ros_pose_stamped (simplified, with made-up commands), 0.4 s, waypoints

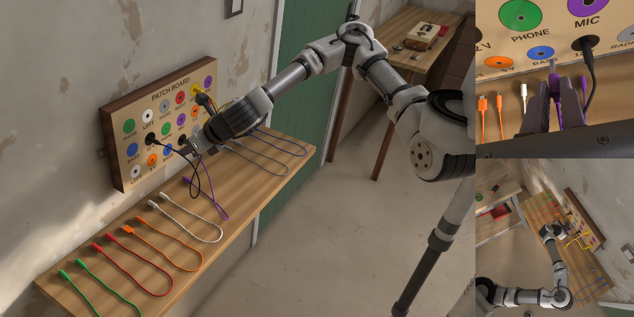R 807 6 1005, 68 -15 -72, -22 -98 0, 13. Base. Camera 417 737 1608, 26 -75 -61, -93 -36 5
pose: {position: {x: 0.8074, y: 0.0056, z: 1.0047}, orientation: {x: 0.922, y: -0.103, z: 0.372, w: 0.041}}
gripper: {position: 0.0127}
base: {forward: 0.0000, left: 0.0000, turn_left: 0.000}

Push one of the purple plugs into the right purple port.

pose: {position: {x: 0.7677, y: -0.0280, z: 1.1231}, orientation: {x: 0.922, y: -0.103, z: 0.371, w: 0.042}}
gripper: {position: 0.0000}
base: {forward: -0.0001, left: 0.0000, turn_left: 0.000}
